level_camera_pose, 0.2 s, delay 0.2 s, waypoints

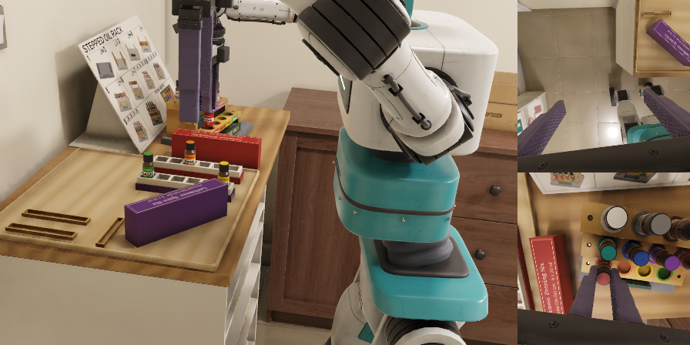R -97 521 1566, 0 100 0, 36 0 93, 21. L -69 263 830, 0 100 0, 4 0 100, 128. Base. Camera 631, 2 41 91, 100 -6 0
R476630642500600500536500593021 L483566457500600500504500600128 B500500500

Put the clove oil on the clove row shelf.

R476633642500600500536500593008
